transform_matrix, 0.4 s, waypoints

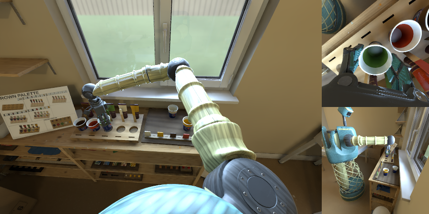R 788 -76 128, 0 0 -100, 100 1 0, 71. Base. Head -37 42. Camera 117 -51 743, 60 -44 -67, -60 -80 0
matrix: -0.011 1.000 -0.001 0.788 1.000 0.011 -0.002 -0.076 -0.002 -0.001 -1.000 0.128; gripper: 0.071
base: 0.000 0.000 0.000
head: -0.639 0.732

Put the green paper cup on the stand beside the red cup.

matrix: -0.010 1.000 -0.001 0.789 1.000 0.010 -0.001 -0.076 -0.001 -0.001 -1.000 0.114
